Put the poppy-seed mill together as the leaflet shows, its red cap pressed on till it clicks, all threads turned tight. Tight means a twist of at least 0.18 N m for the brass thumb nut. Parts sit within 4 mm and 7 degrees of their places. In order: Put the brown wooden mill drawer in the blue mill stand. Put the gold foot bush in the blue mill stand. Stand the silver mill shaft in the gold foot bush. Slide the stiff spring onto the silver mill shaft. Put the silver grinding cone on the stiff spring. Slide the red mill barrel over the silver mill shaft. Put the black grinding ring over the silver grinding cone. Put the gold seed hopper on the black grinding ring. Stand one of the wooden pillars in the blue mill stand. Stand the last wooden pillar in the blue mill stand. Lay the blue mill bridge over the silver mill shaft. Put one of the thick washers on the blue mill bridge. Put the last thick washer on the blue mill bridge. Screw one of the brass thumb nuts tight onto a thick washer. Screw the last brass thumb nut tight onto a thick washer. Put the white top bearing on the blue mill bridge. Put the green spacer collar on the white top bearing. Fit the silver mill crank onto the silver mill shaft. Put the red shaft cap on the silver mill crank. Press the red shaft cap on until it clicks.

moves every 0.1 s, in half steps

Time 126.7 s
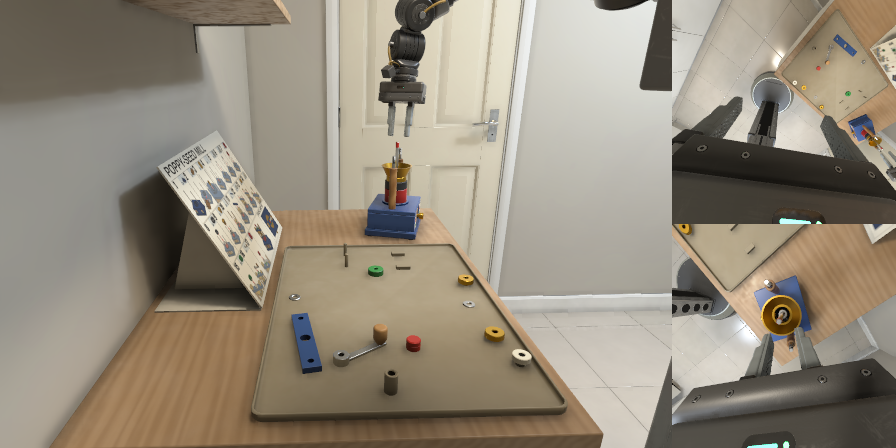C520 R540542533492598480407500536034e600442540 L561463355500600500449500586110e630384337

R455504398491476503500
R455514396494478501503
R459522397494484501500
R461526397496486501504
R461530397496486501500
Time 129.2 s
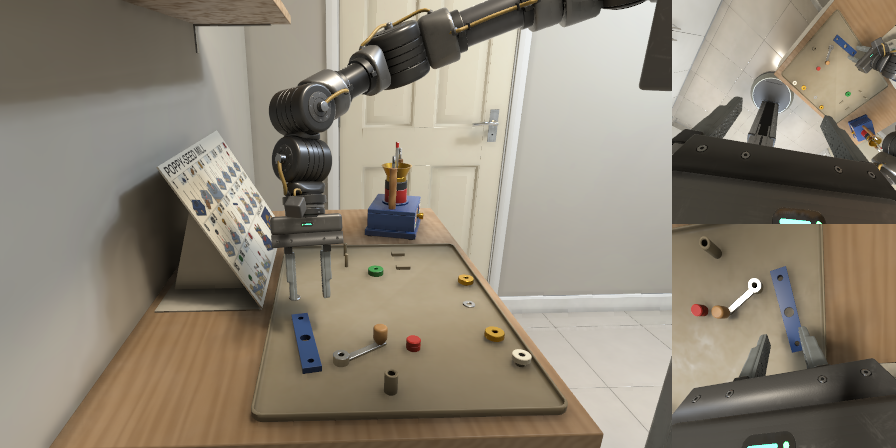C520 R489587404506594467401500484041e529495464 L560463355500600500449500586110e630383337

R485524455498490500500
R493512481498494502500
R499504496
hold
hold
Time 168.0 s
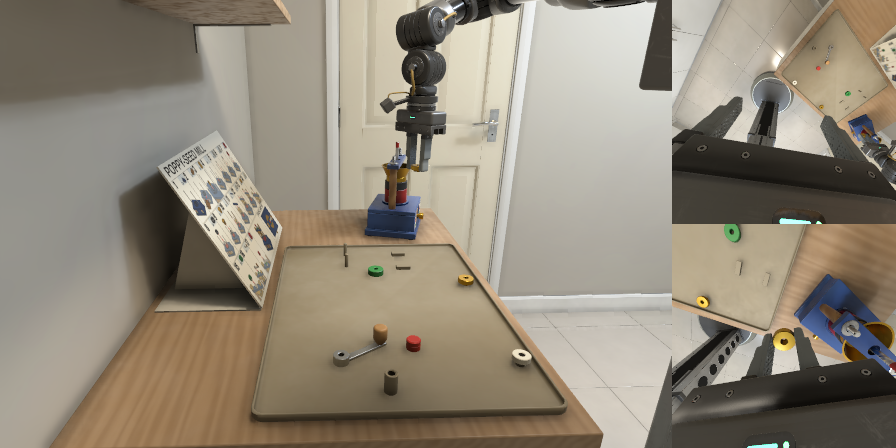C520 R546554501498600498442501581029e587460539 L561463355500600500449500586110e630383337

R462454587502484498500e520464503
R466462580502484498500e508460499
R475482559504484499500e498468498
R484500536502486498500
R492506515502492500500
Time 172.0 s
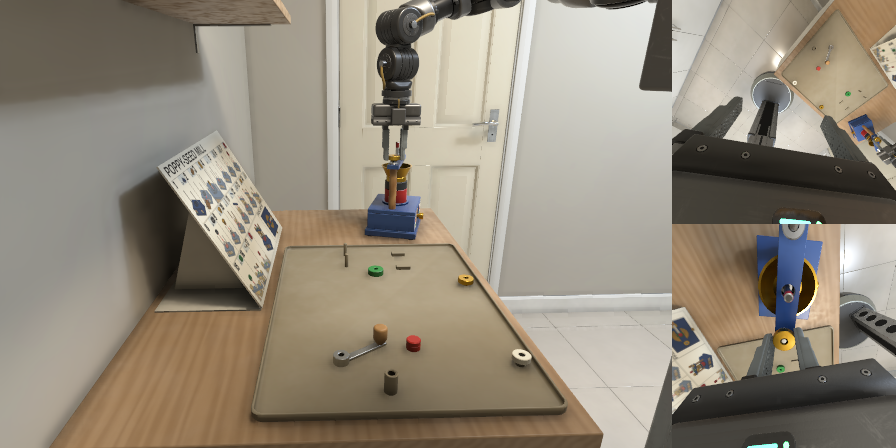C520 R536554517500600500600500494028e586458539 L560463355500600500449500586110e630383337

R502502500500606500500
R502502500500606500500
R502502500500606498500e502508502
R500502498498606498500
R500502498500606500500
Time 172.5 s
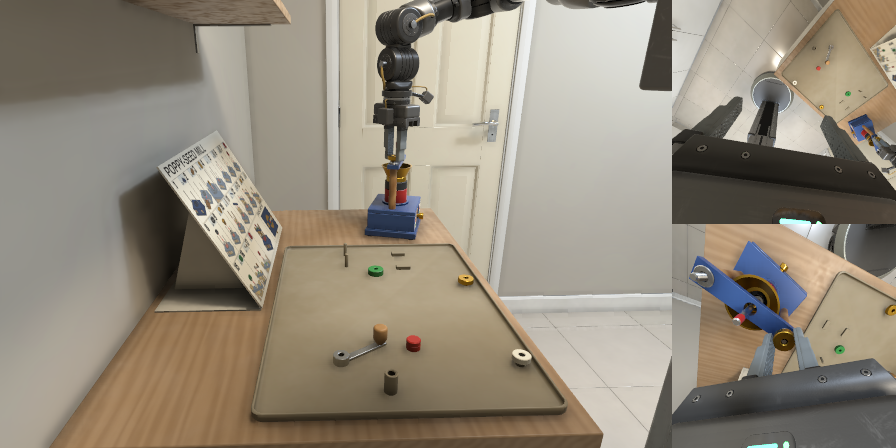C520 R536554517500600500552500415027e586460539 L560463355500600500449500586110e630384337

R500502498500606500500
R500502498500606500500e502506502
R500502500500606500500
R500502500500606500500
R498502500500598500500e500510500
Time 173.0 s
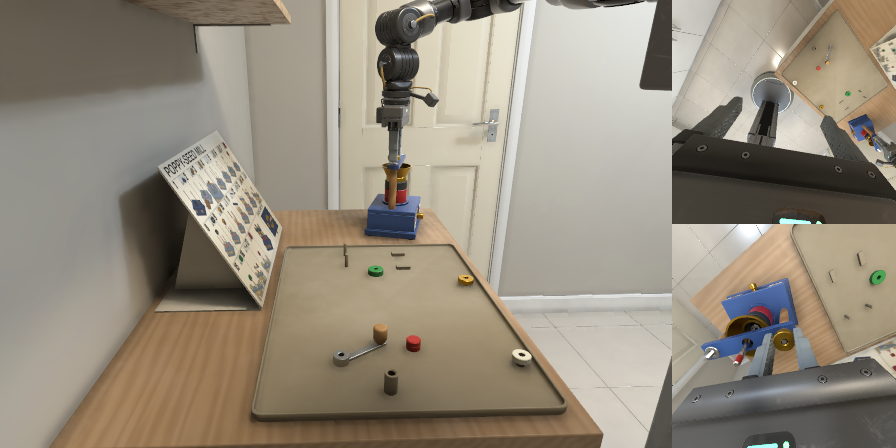C520 R536554517500600500460500408027e586460539 L560463355500600500449500586110e630383337

R500502500500564500500
R500502500500524500500
hold
hold
R500502500500498500510
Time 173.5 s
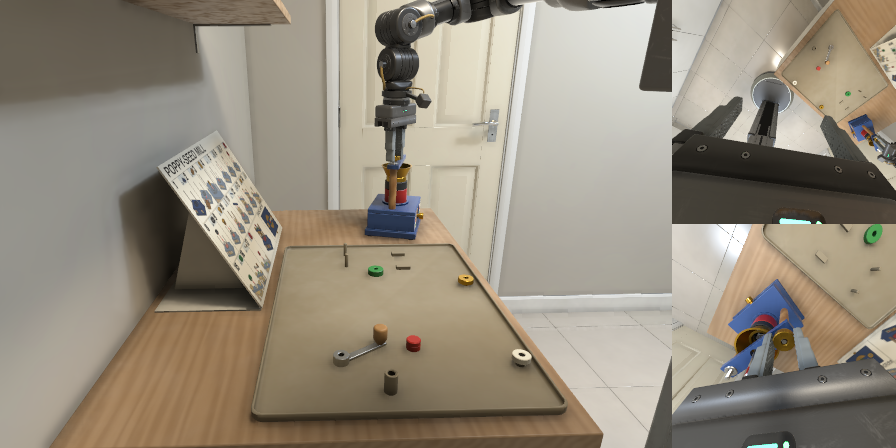C520 R536554517500600500436500423027e587462539 L560463355500600500449500586110e630384337

R500502502500492500508
R498500502500456500500
R498498502500416500500
R500500500500396500500
R500500498500392500500
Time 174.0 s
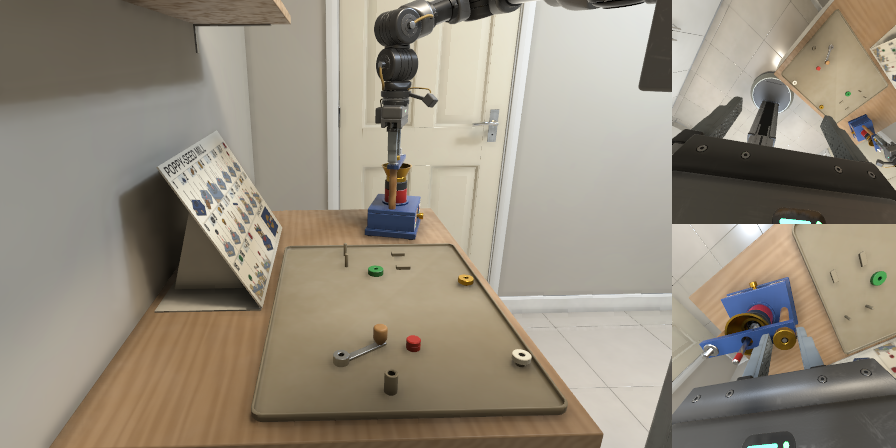C520 R536554517500600500481500402035e586460539 L560463355500600500449500586110e630384337

R500498498500392500500e502500502
R500498498498392500500
R500500500498392500500
R502502500500392500500
R500500500500392502500
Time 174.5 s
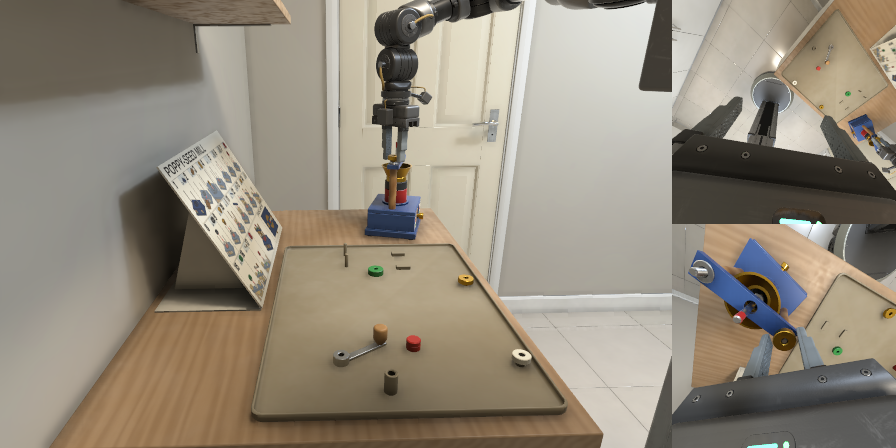C520 R536554517500600500570499429035e586459539 L560463355500600500449500586110e630384337

R500498500500390500500e498496500
R500498500500390500500
R498500498500392502500
R502500500500392500500e500498500
R502498500500394500500
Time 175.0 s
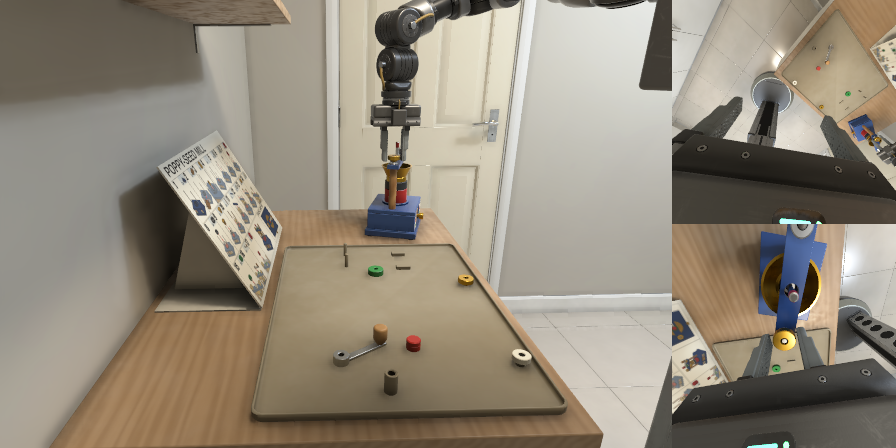C520 R536554517500600500598500520035e585457539 L560463355500600500449500586110e630383337

R500500500500392500500
R500500500500392500500
R500500498500392500500e498498500
R500500498500392502500
R500500500500392502500
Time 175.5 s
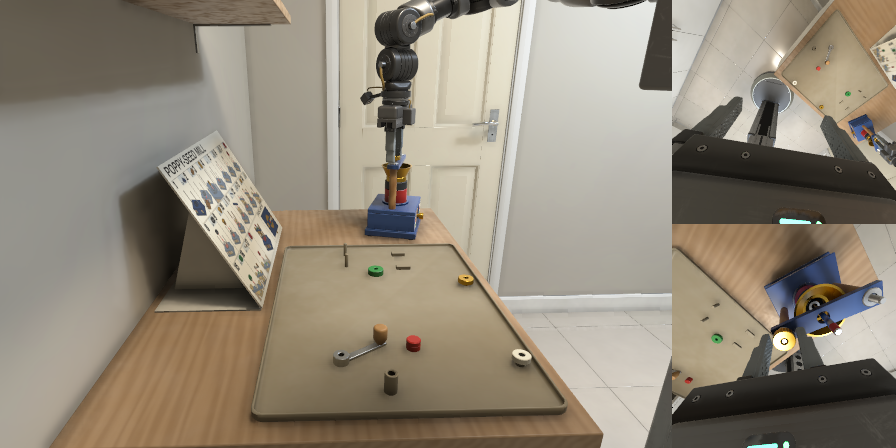C520 R536554517500600500538500593035e585456538 L560463355500600500449500586110e630383337

R502498502500392500500
R502498500500392500500e500500500
R500500498500392500500
R498500498500392500500
R500500500500392500500
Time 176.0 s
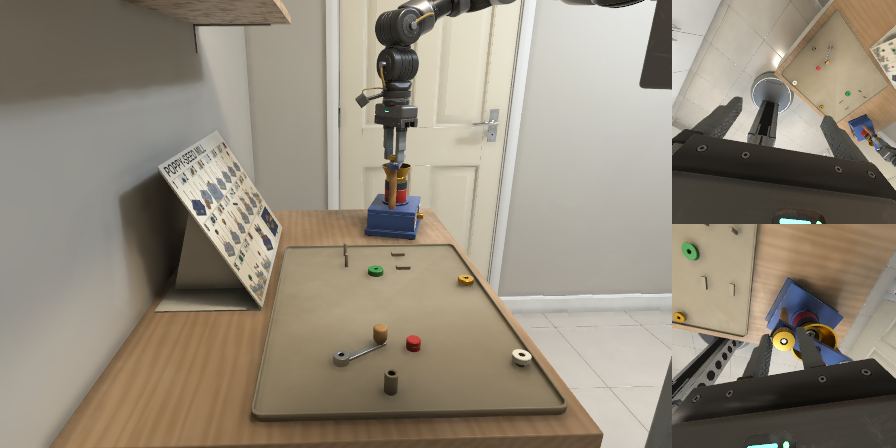C520 R536554517500600500444500583035e584455538 L560463355500600500449500586110e630383337

R500498500500392500500
R502500500500392500500e502498500
R502500500500392500500
R502498500500400500487
R500498498500436500500
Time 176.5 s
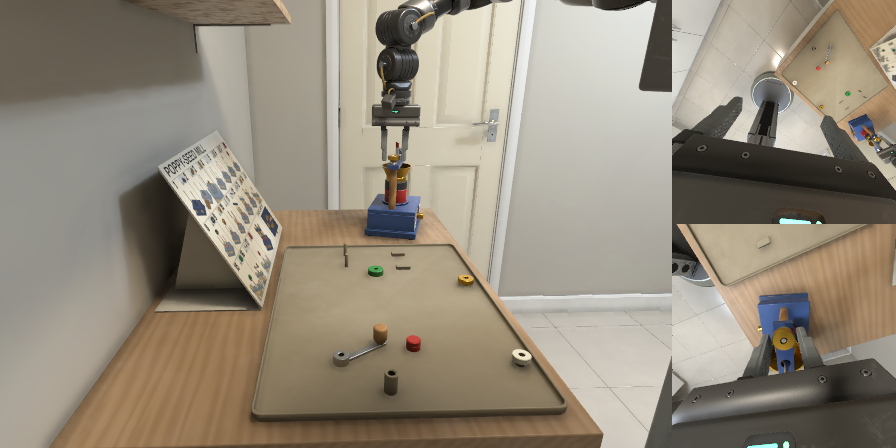C520 R536554517500600500400500502035e584453538 L560463355500600500449500586110e630384337

R500500498500474500500
hold
hold
hold
hold
R500500500500544500490
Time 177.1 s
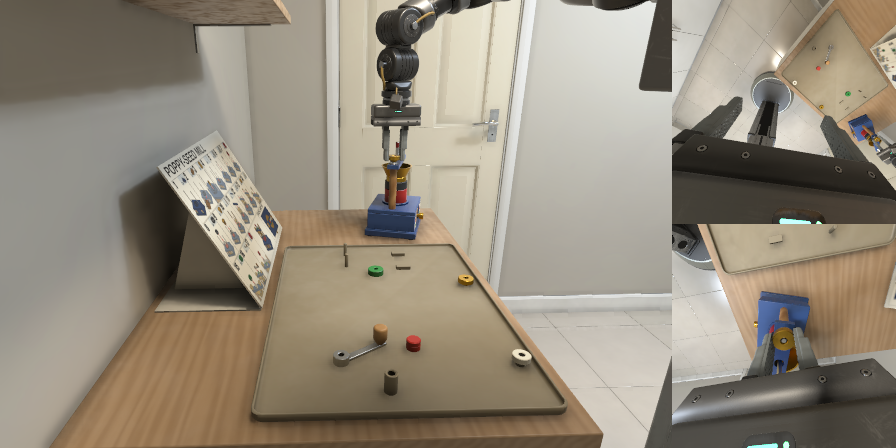C520 R536554517500600500400500493027e584453538 L560463355500600500449500586110e630384337

R500500500500586500500e504510503
R500500500500606500500
R500500500500606500500
R500500500500608500500
R500500500500608500500
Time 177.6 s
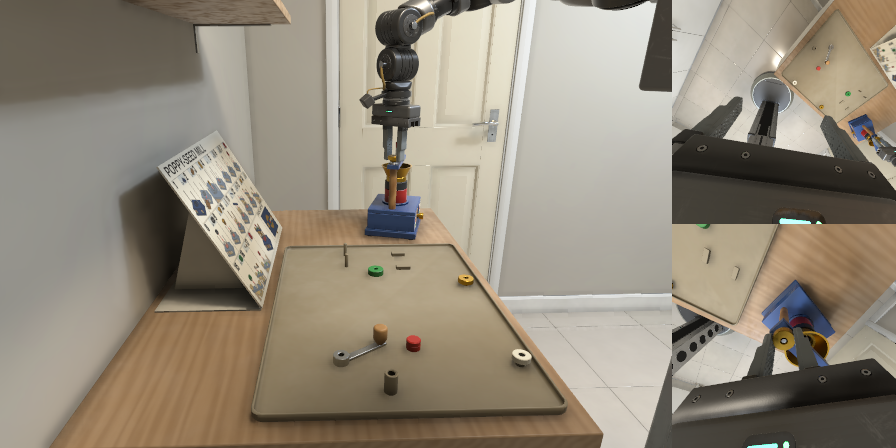C520 R536554517500600500437500577027e584455538 L560463355500600500449500586110e630384337

R500500500500608500500e504510503
R500500500500608500500
R500500500500606500500
R500500500500606500500
R500500500500608500500
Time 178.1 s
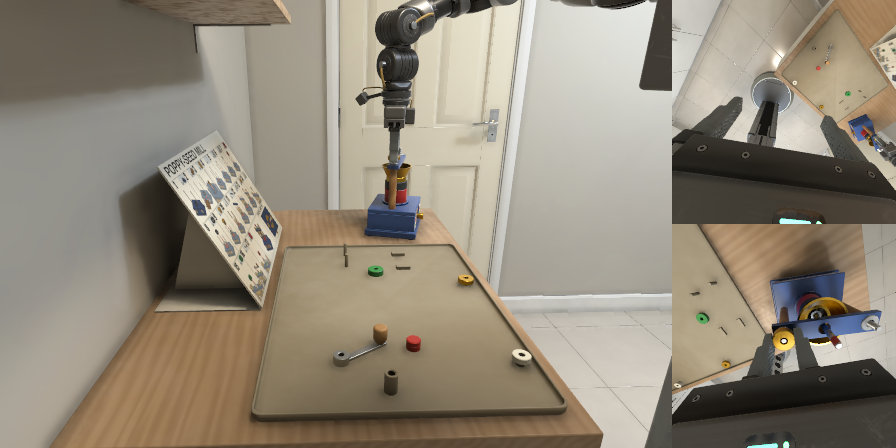C520 R536554517500600500528500596027e585456538 L560463355500600500449500586110e630383337

R500500500500608500500e506510503
R500500500500606500500
R500500500500606500500
R500500500500608500500
R500500500500608500500
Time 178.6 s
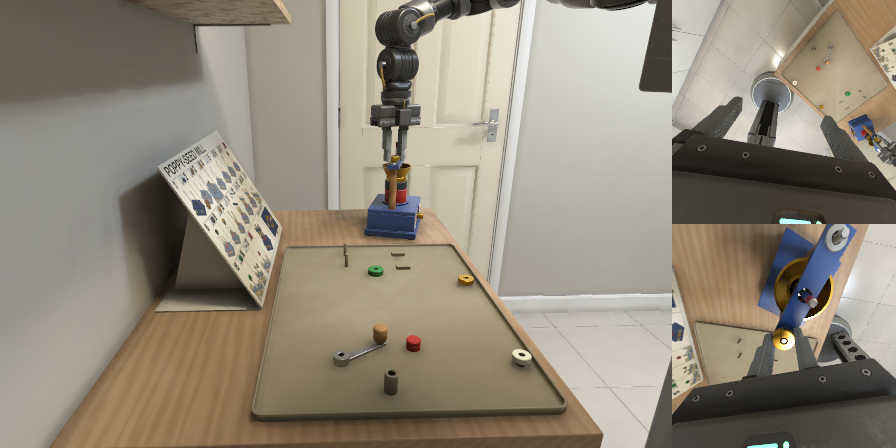C520 R536554517500600500595500531027e585457539 L560463355500600500449500586110e631384337

R500500500500608500500e504508503
R500500500500608500500
R500500500500608500500
R500500500500608500500
R500500500500606500500e502512500
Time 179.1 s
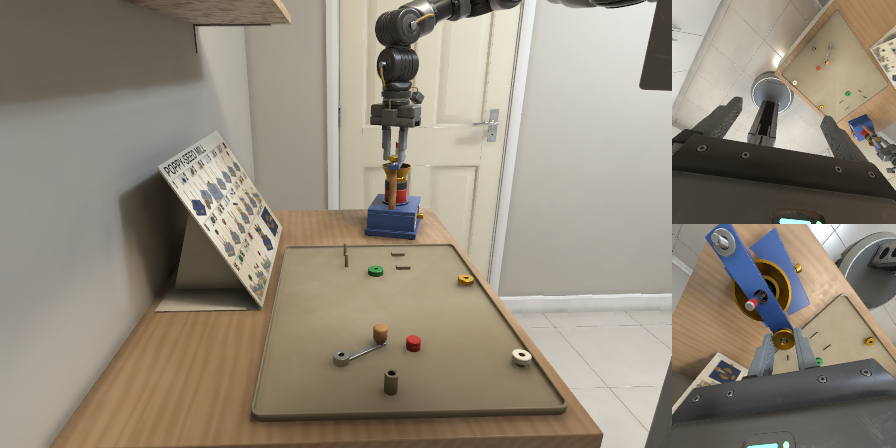C520 R536554517500600500579500438027e586458539 L560463355500600500449500586110e630383337

R500500500500608500500
R500500500500608500500
R500500500500608500500
R500500500500608500500
R500502500500608500500e500508500
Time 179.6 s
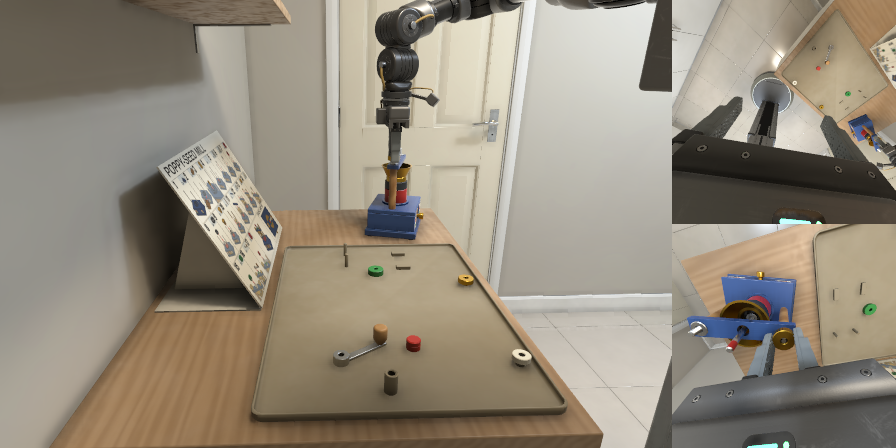C520 R536554517500600500494500400027e586460539 L560463355500600500449500586110e630384337

R500502500500608500500
R500502500500600500500
R500500500500562500500
R500500500500526500500
hold
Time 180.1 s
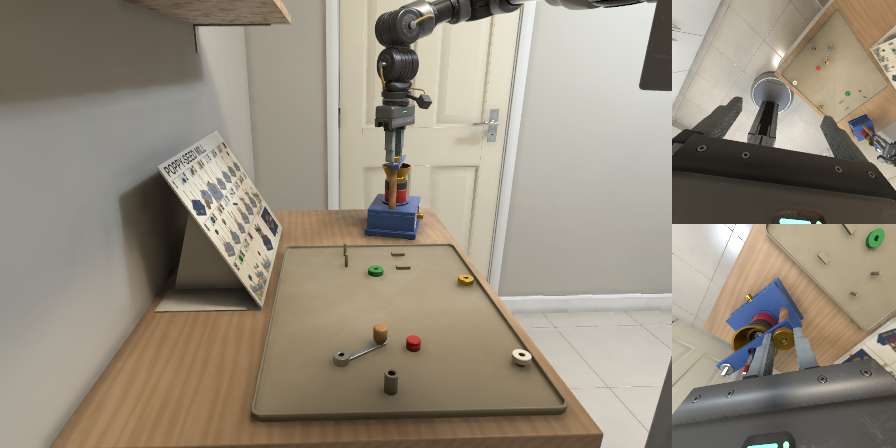C520 R536554517500600500440500420027e586461539 L560463355500600500449500586110e630383337

hold
R500500500500498500510
R500500500500492500508
R500500500500456500500e500504500
R500500500500418500500
R500500500500398500500
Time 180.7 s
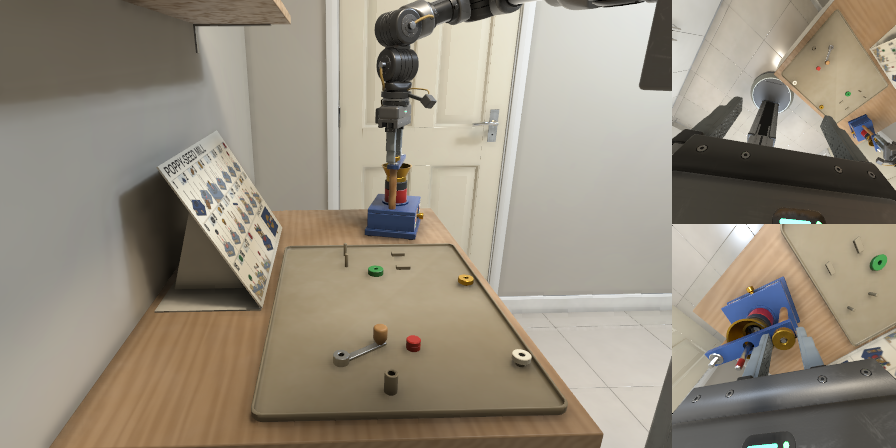C520 R536554517500600500466500406035e586461539 L560463355500600500449500586110e630383337

R502500498500392500500
R502500498500392500500e496498497
R500500498500390500500
R500500500500392500500
R500500500500392500500e498496500
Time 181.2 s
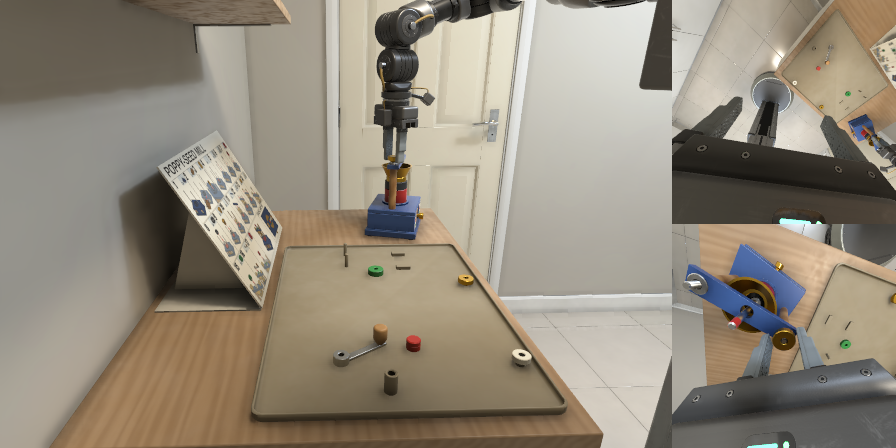C520 R536554517500600500560500420035e586459539 L560463355500600500449500586110e630383337

R500498500500392500500
R500498500500392500500
R502500500500392500500e500498500
R500500498500392500500
R500500498500394500500
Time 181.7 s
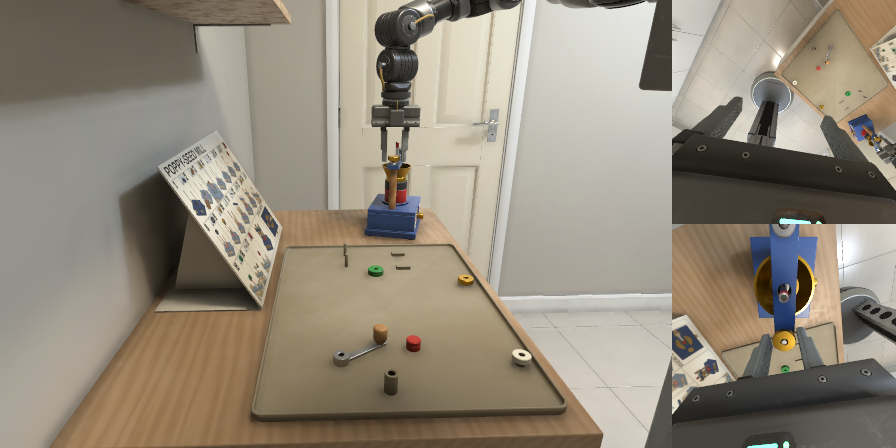C520 R536554517500600500600500505035e585458539 L560463355500600500449500586110e630384337

R500500500500392500500
R500498500500392500500e500496500
R500498500500392500500
R500498500500392502500
R502500500500392502500
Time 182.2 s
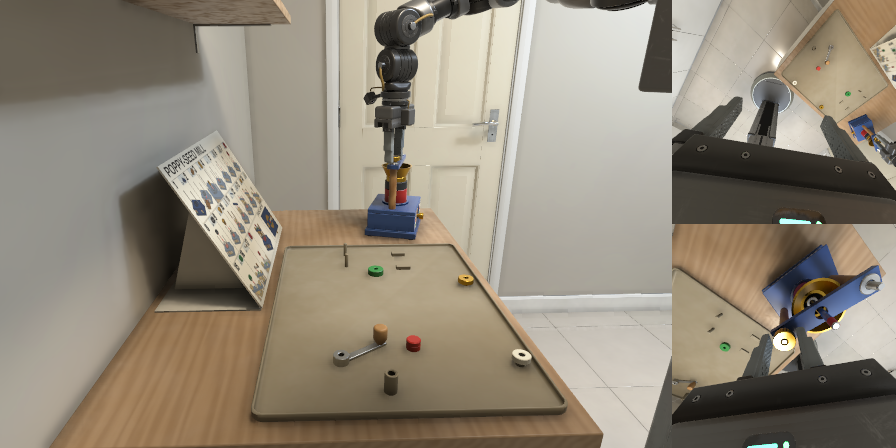C520 R536554517500600500551500586035e585456538 L560463355500600500449500586110e631384337

R500500500500392500500e498498500
R500500500500392500500
R500500498500392500500
R502500500500392500500
R500498500500392500500e500500500
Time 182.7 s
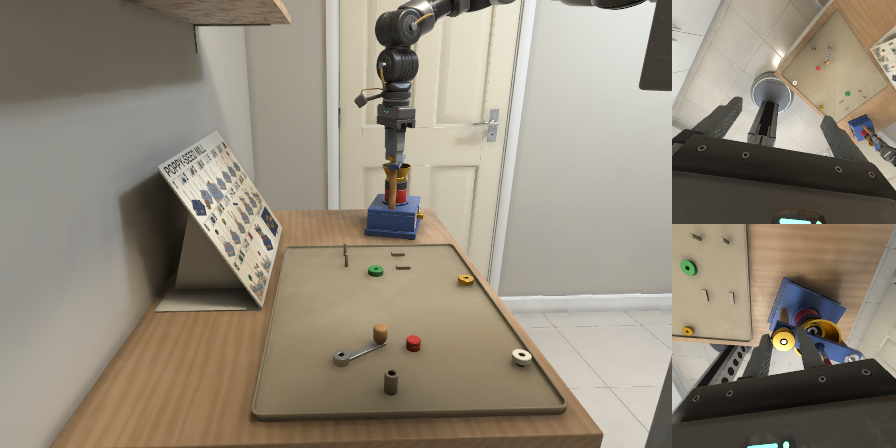C520 R536554517500600500457500590035e584455538 L560463355500600500449500586110e630383337

R500498500500392500500
R500500498500392500500
R502500498500392500500
R500500498500392500500
R500500500500400500487e500500500
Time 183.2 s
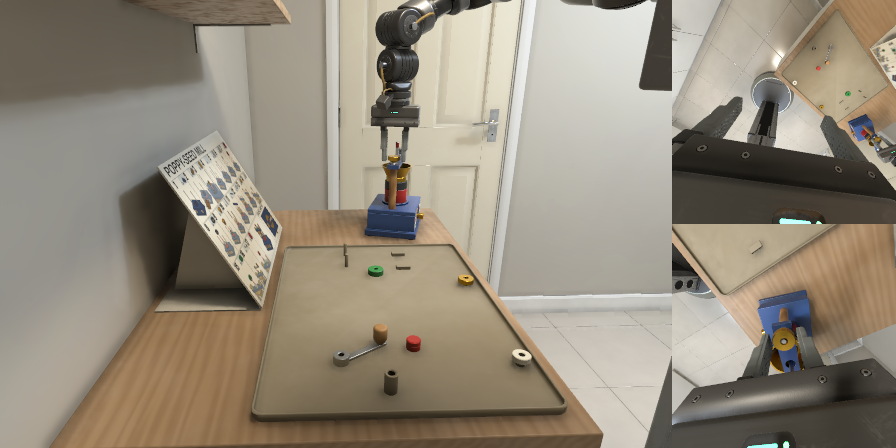C520 R536554517500600500401500515035e584453538 L560463355500600500449500586110e630383337

R500500500500434500500
hold
R500498500500496500500
hold
hold
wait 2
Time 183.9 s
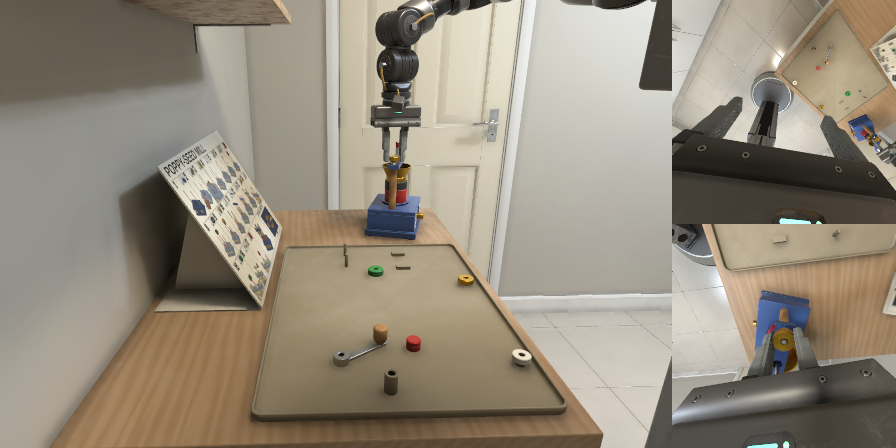C520 R536554517500600500401500486027e584454538 L560463355500600500449500586110e630383337

R500498500500544500490
R500498500500590500500
R500500500500608500500
R500500500500608500500e504510503
R500500500500610500500
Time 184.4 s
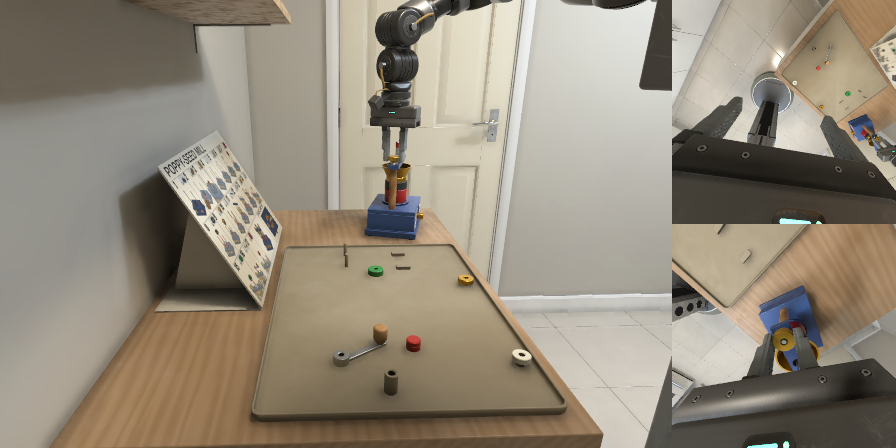C520 R536554517500600500415500553027e584455538 L560463355500600500449500586110e630383337

R500500500500610500500
R500500500500610500500
R500500500500610500500
R500500500500610500500e506508503
R500500500500610500500
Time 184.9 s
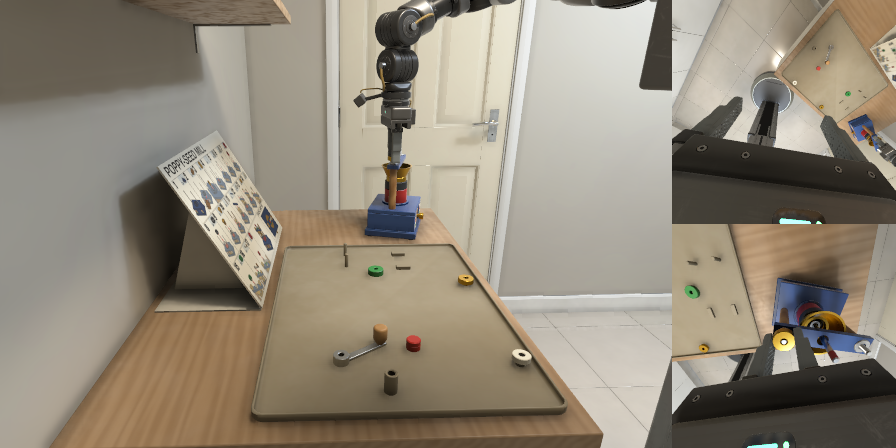C520 R536554517500600500498500600027e584456538 L560463355500600500449500586110e630384337

R500500500500612500500
R500500500500612500500
R500500500500610500500e504508503
R500500500500610500500
R500500500500610500500
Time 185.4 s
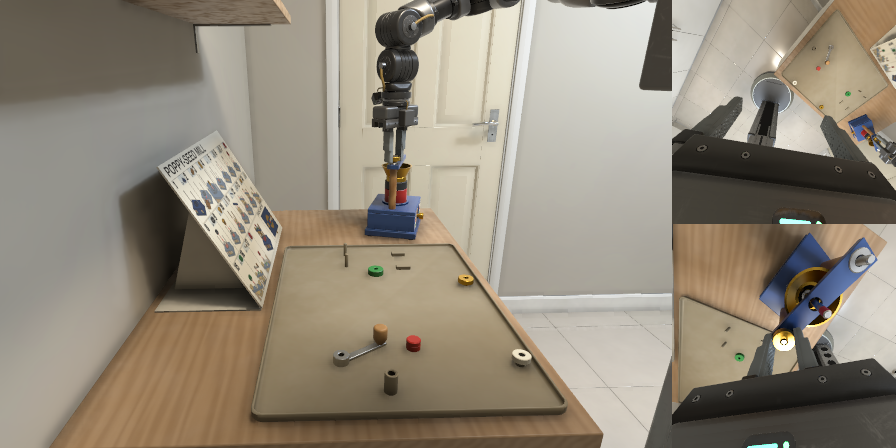C520 R536555517500600500583500555027e585457539 L560463355500600500449500586110e630383337

R500500500500610500500
R500500500500610500500e502512500
R500500500500610500500
R500500500500610500500
R500500500500610500500
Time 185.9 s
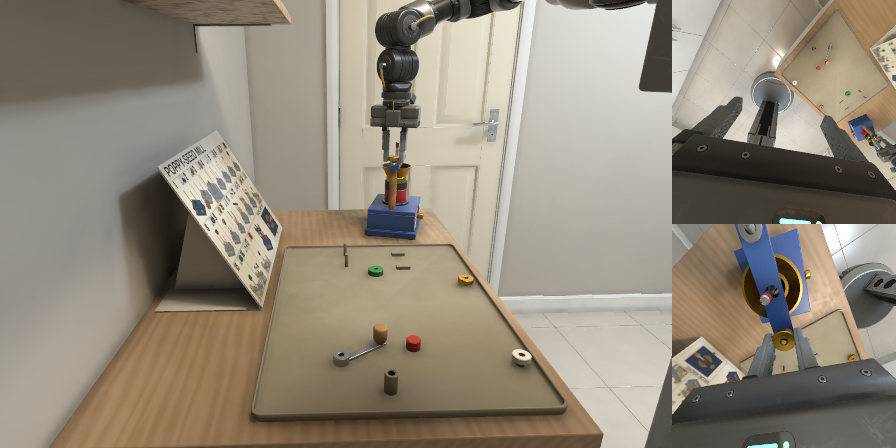C520 R536555517500600500592500460027e586459539 L560463355500600500449500586110e631384337

R500500500500610500500
R500500500500610500500e500506500
R500500500500610500500
R500500500500610500500
R500500500500610500500e504510503
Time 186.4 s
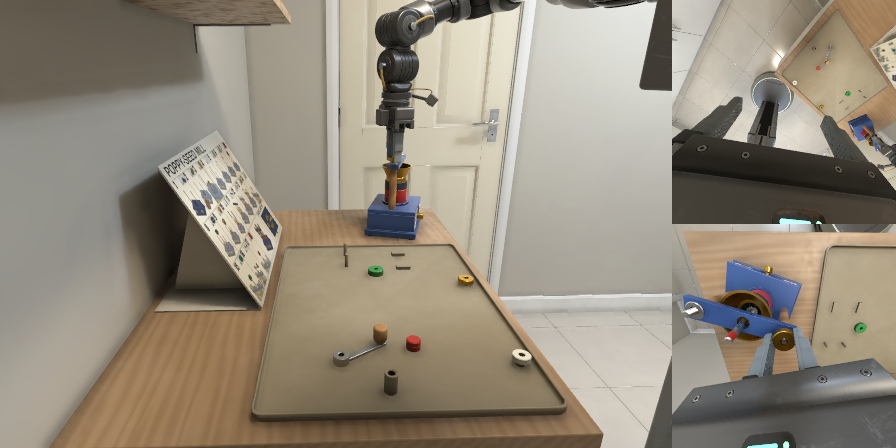C520 R536555517500600500517500401027e586459539 L560463355500600500449500586110e630383337

R500500500500612500500
R500500500500612500500
R500500500500604500500
R500500500500564500500
R500500500500524500500
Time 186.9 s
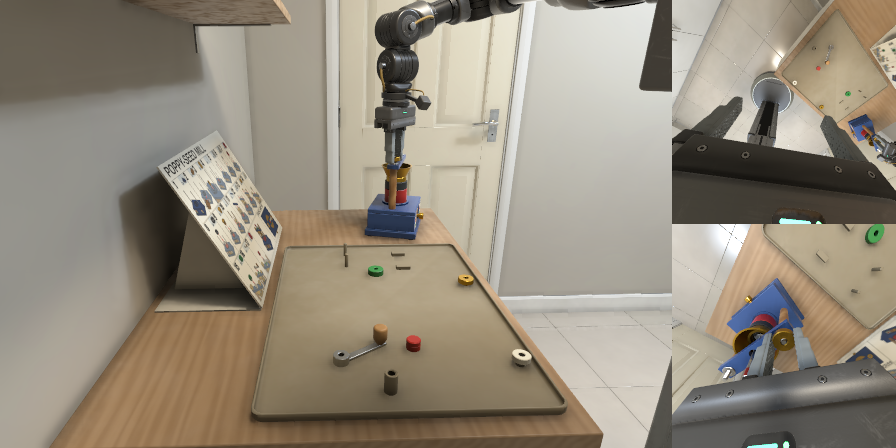C520 R536555517500600500435500424027e586461539 L560463355500600500449500586110e630384337

hold
hold
R500500500500500500510
R500500500500492500508
R500500500500456500500e502506502
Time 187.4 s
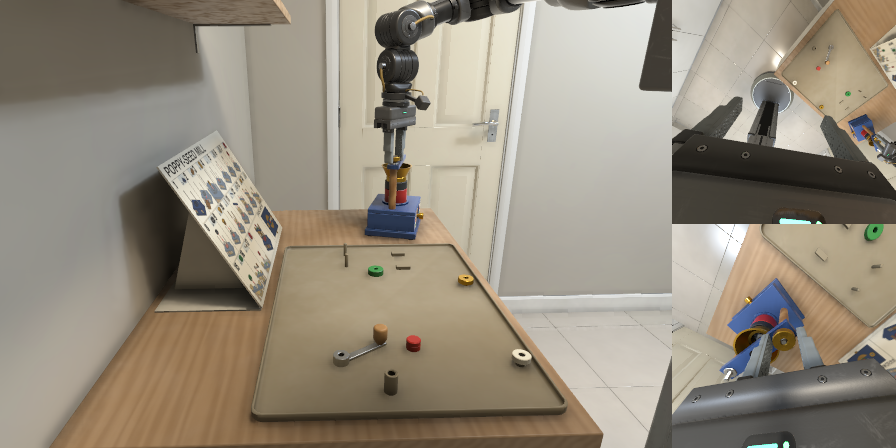C520 R536555517500600500437500422037e586461539 L560463355500600500449500586110e630384337

R500500500500418500500
R500498500500396500500
R500498500500392500500
R500500498500392500500
R500500498500392500500e498498500
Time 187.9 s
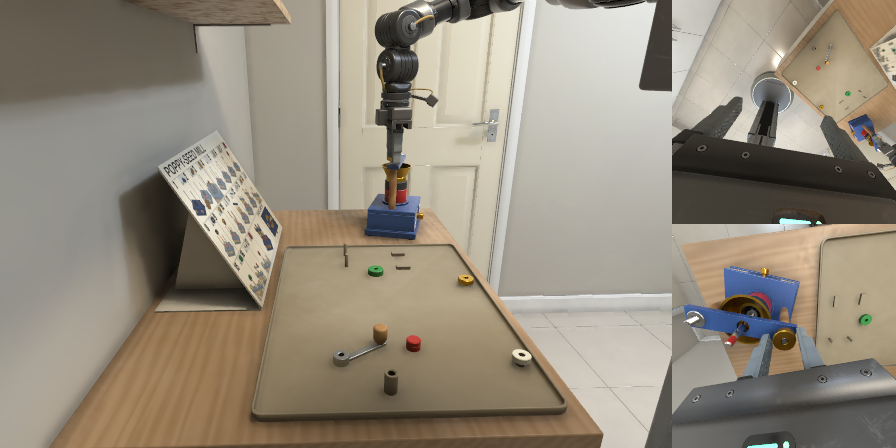C520 R536555517500600500526500403035e586460539 L560463355500600500449500586110e630384337

R500500500500392500500
R500498500500392500500
R502500500500390500500
R502500498500392500500e500500500
R500498500500392500500
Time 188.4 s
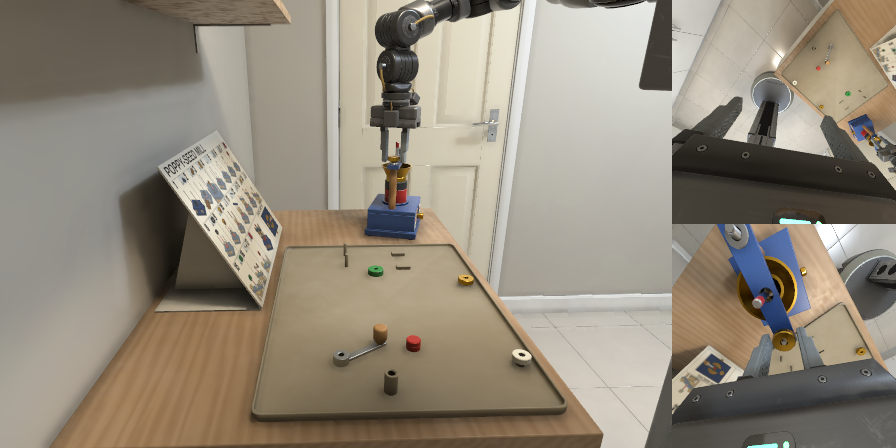C520 R536555517500600500595500467035e585459539 L560463355500600500449500586110e630383337

R500498500500392500500
R500500500500392500500
R500500498500392500500e498496500
R500500500500392500500
R500500500500390500500
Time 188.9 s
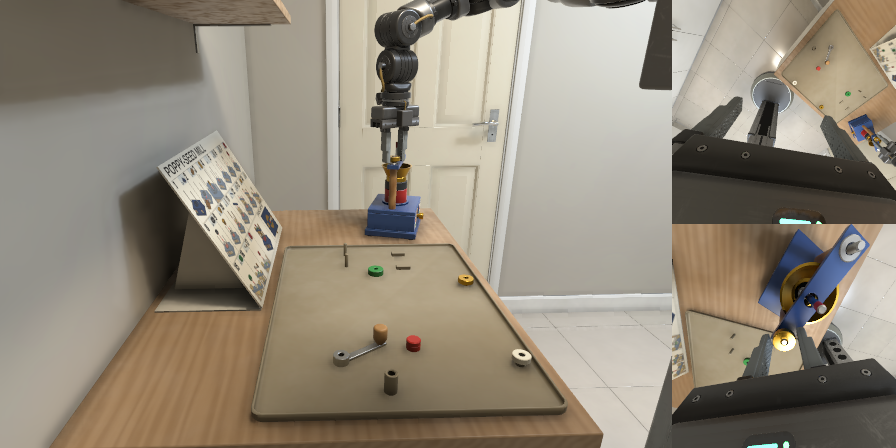C520 R536555517500600500580500561035e585457539 L560463355500600500449500586110e630383337

R500500500500392500500e500498500
R500498498500394500500
R500498500500392500500
R502500500500390500500
R500500500500392500500
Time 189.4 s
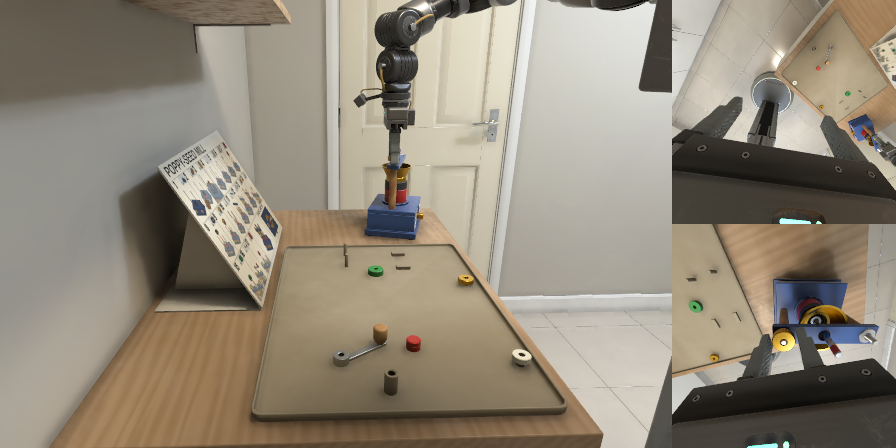C520 R536555517500600500494500600035e584456538 L560463355500600500449500586110e631384337

R500498500500392500500e504498503
R500498500498390500500
R500500500498392500500
R502502500500392500500
R500500498500392502500e502498500
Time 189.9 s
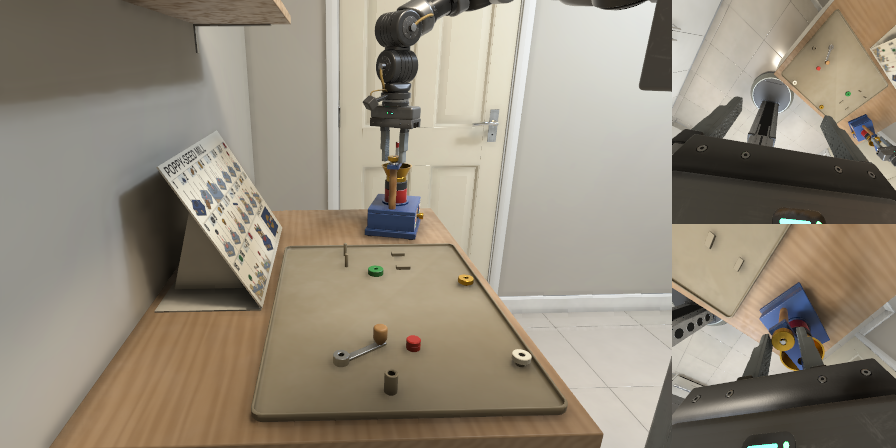C520 R536555517500600500414500550035e584454538 L560463355500600500449500586110e630384337

R500498498500392500500
R500498498500400500487
R502500500500436500500
R500500500500476500500
hold
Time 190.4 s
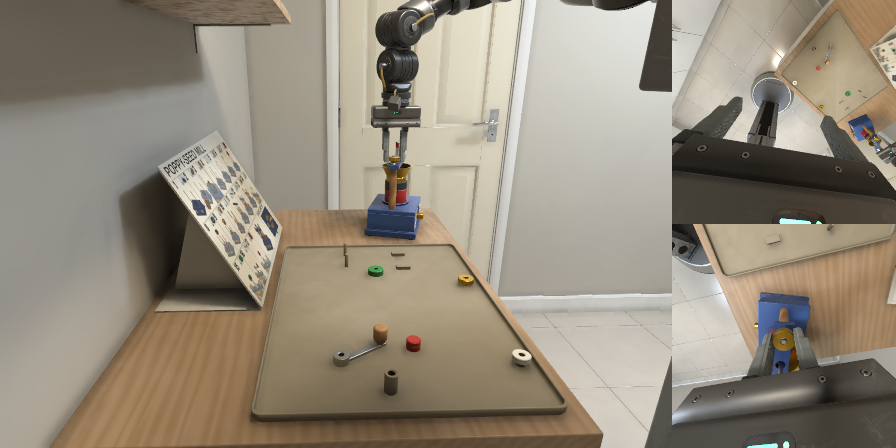C520 R536555517500600500400500495027e583454538 L560463355500600500449500586110e630384337

hold
R500500500500500500500
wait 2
R500500500500542500490
R500500500500586500500
R500500500500608500500e504510503
R500500500500608500500
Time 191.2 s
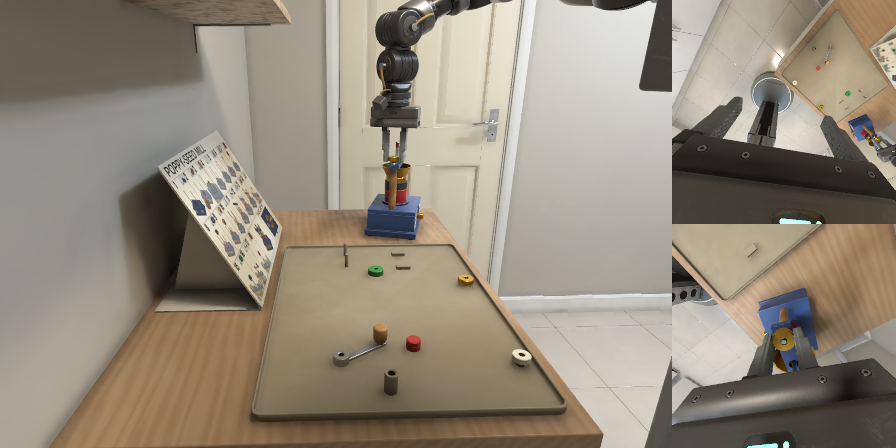C520 R536555517500600500409500542027e584454538 L560463355500600500449500586110e630384337

R500500500500608500500
R500500500500608500500
R500500500500606500500
R500500500500606500500e504510503
R500500500500608500500
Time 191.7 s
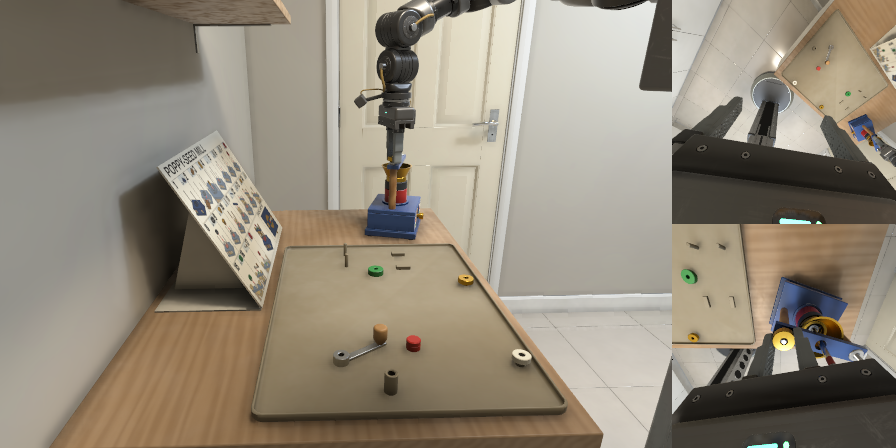C520 R536555517500600500483500599027e584456538 L560463355500600500449500586110e630383337

R500500500500608500500
R500500500500608500500
R500500500500608500500e502510500
R500500500500608500500
R500500500500608500500
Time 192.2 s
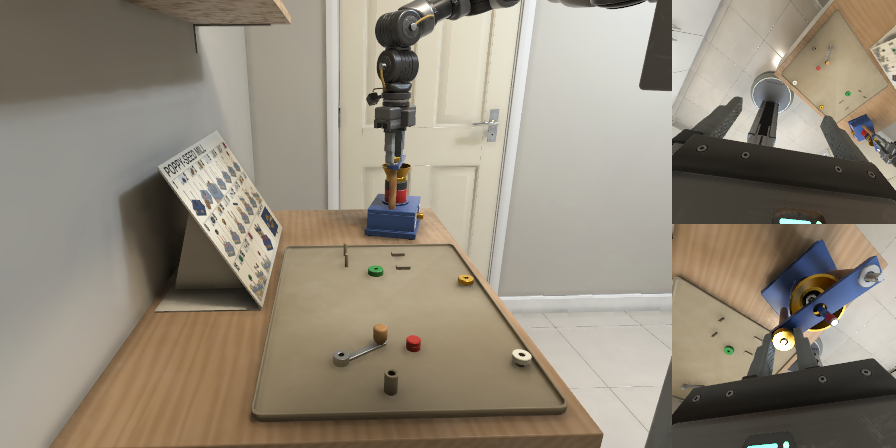C520 R536555517500600500572500569027e585457539 L560463355500600500449500586110e630384337

R500500502500610500500
R500500502500608500500
R500500502500608500500e502512500
R500500502500608500500
R500500500500608500500
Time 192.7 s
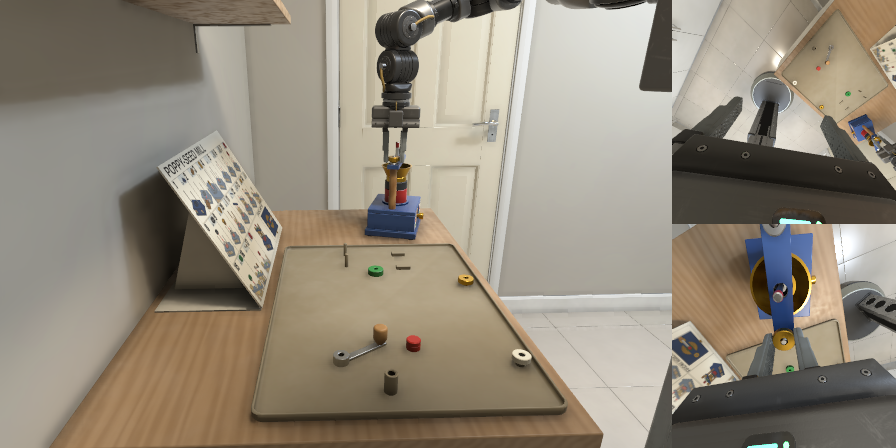C520 R536555517500600500598500479027e586459539 L560463355500600500449500586110e630384337

R500500500500606500500
R500500500500606500500
R500500500500608500500e500508500
R500500500500608500500
R500500500500608500500
